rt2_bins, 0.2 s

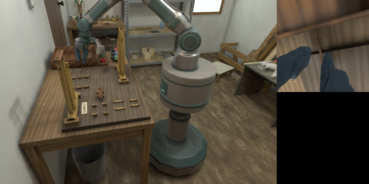R 675 -207 831, 19 -4 -98, -86 47 -18, 22. Base. Camera 515 975 1356, -15 -81 -56, -98 18 2

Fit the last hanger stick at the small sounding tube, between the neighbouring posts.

0 126 116 124 120 123 171 192 128 128 128
